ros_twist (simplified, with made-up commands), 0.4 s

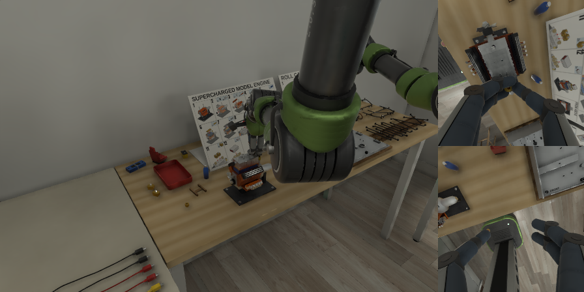R 444 -267 1011, 0 0 -100, -24 -97 0, 65, tips 0 -42 145, 12 40 146, -12 40 146. L 541 -29 939, 18 -10 -98, 90 -38 20, 0, tips 0 10 145, 12 -1 144, -12 -10 146. Base. Camera -102 480 1421, 75 -44 -50, -52 -85 -3

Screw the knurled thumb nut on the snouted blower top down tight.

right_twist: {linear: {x: 0.000, y: 0.000, z: 0.000}, angular: {x: 0.00, y: 0.00, z: 0.00}}
right_gripper: {position: 0.065}
right_thumb: {thumb_x: 0.000, thumb_y: 0.000, thumb_z: 0.000}
right_index: {index_x: 0.000, index_y: 0.000, index_z: 0.000}
right_middle: {middle_x: 0.000, middle_y: 0.000, middle_z: 0.000}
left_twist: {linear: {x: -0.004, y: 0.002, z: 0.010}, angular: {x: -0.10, y: 0.15, z: 0.85}}
left_gripper: {position: 0.017}
left_thumb: {thumb_x: 0.000, thumb_y: 0.040, thumb_z: 0.011}
left_index: {index_x: 0.000, index_y: -0.039, index_z: 0.007}
left_middle: {middle_x: 0.000, middle_y: -0.038, middle_z: 0.008}
cmd_vel: {linear: {x: 0.000, y: 0.000}, angular: {z: 0.000}}
